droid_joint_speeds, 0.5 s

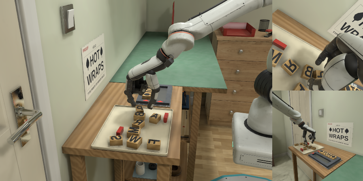R joints -25 -6 124 -40 38 37, 539 174 871, -1 -2 -100, 100 -2 0, 25, tips 21 34 176, 22 99 178, 9 61 105, -14 57 94, -30 56 85. Torso joints 342. Base. Camera 286 1059 1320, 27 -88 -39, -96 -29 -1

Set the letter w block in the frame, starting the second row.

[-0.58, 0.31, -0.33, -0.48, 0.46, 0.74, 0.81, 0.000, 0.000, 0.000, 0.000, 0.000, 0.000, 0.000, 0.000, 0.000, 0.000, 0.000, 0.000, 0.000, 0.000, 0.000, 0.000, 0.000, 0.000, 0.000]
